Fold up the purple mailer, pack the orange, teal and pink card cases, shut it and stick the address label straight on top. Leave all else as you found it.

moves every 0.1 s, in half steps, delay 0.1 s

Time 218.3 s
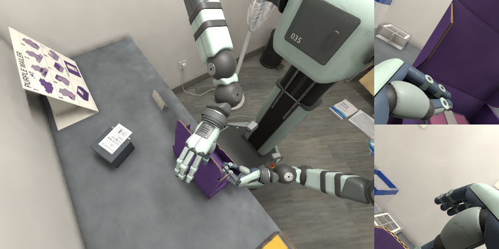C560 R509610284480582446445445437079t513493604i518585606m503585605r490586602e504547380 L535658298420512559560503580000t513465605i518456606m503457606r490456602e618608267

R569520551491500506500e503510492 Lt503476488i499515493
R562530544493500507500e511510479 Lt503480491i498513494m501506497
R552534538495500504500 Lt501491496i498507497m500503498
R540534530 Lt501501500i500502500m499500500
R533536523t501493499 Lt500501499
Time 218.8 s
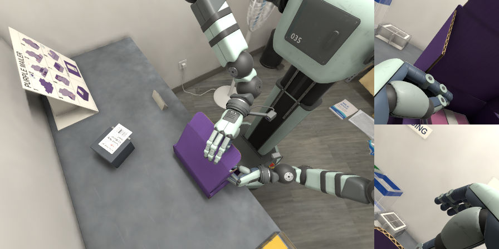C560 R525616296476577441448439441072t511501606i518585606m503585605r490586602e506548377 L536658299420513559560503580000t512461603i520460605m504459605r490457603e618608267

R524540515504500498500t502489498 Lt500500499
R516540508509500494500t503485497
R506542502516498486500t503483496
R499542494522498481500t504481495
R491540492524500480500t503483495 Li501500500
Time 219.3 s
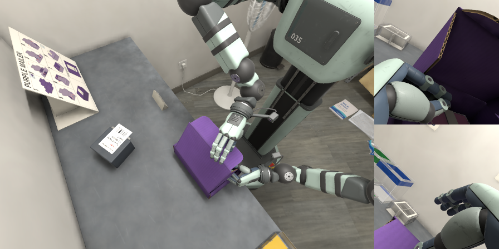C560 R529625298482583447444447436075t513498605i518585606m503585605r490586602e505556376 L536658299420513559560503580000t511464603i518459605m503459605r490456603e618608267

R487534494523500482500 Lt500498499
R489522498515500488500
Rt498498499
Rt497501500
Rt496503501
